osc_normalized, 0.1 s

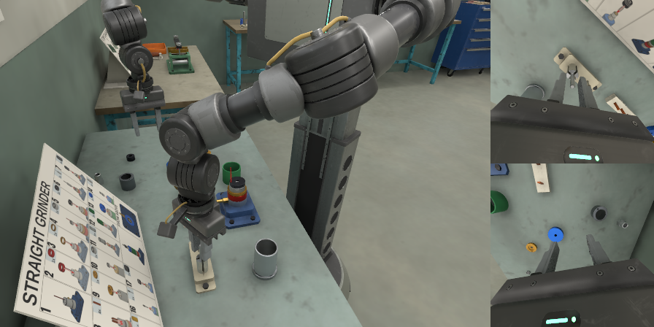R 419 -302 182, 0 0 -100, 94 -35 0, 53. L 554 92 85, 0 0 -100, -1 -100 0, 24. Base. Camera 822 460 607, -61 -56 -55, -68 73 2

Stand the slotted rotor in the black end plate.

[0.000, 0.000, 0.000, 0.000, 0.000, 0.000, 0.03, -0.001, -0.002, -0.002, 0.000, 0.000, 0.000, 1.00, 0.000, 0.000, 0.000]
